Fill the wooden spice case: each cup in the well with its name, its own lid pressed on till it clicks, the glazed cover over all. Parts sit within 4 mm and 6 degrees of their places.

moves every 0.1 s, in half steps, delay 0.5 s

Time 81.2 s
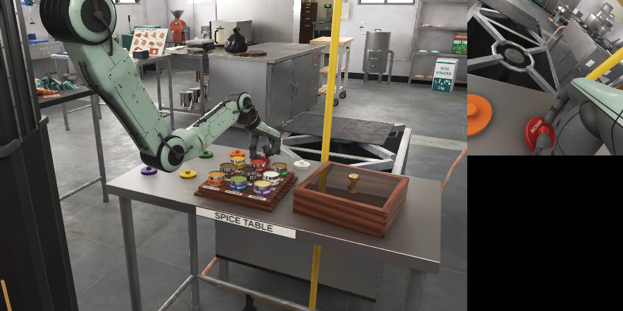C521 R526635597500600500583500555007t522538629i524575630m508552590r487548580e452594509

Rm500500497r500500497
Rt500503499i500498499m500500497
R500498500m500500497r500501498
R500490498
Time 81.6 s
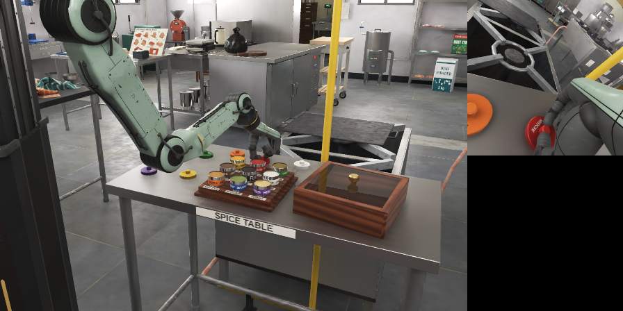C521 R526635596500600500583500555003t522539629i524570631m508552590r487548580e451595509

R500464492r500500499
R498440481t500501500r500500499
R495434453
R491442428
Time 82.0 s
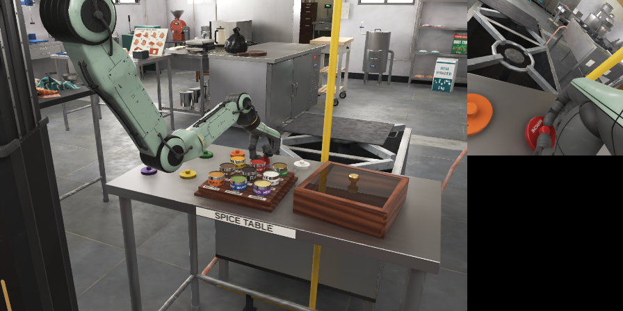C521 R526635596500600500583500555004t522538628i524570630m508552587r487548577e451595509

R486454410
R486462404
R486470404
R489478407
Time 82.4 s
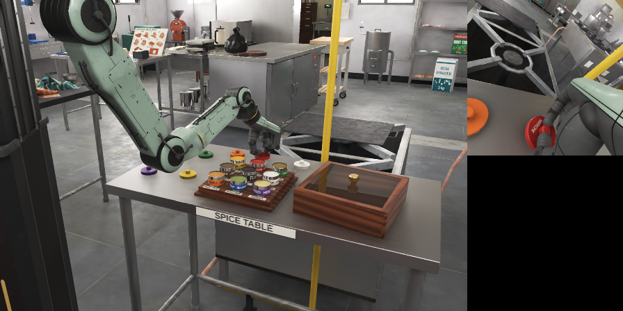C521 R526628595501600500583499555003t522539629i524570630m508552585r487549576e452595509

R491492426
R494506449
R496508474
hold
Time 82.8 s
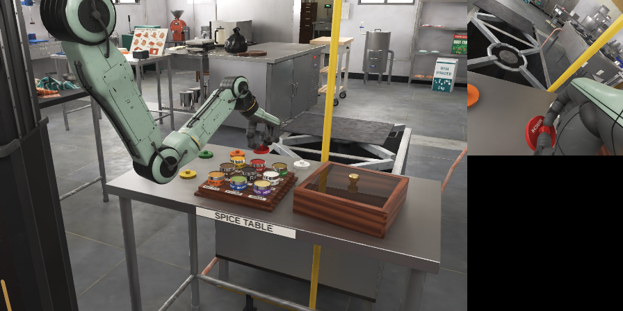C521 R523617577501600501583499555003t522539629i524570630m508552585r487549575e448599499

hold
hold
R496502499
R494506499
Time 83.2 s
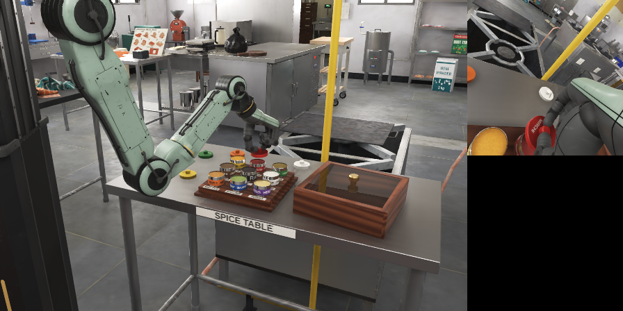C521 R521615560501600501583499555003t522539629i524570630m508552585r487549575e443603490

R496512499
R498518500
R498522500
R500522500
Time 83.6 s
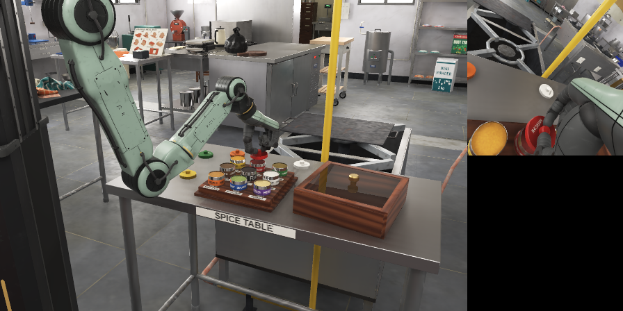C521 R520615560500600500583500555003t522539629i524570630m508552585r487549575e443603490

R500522500
R500522500
R500524500
R499528498
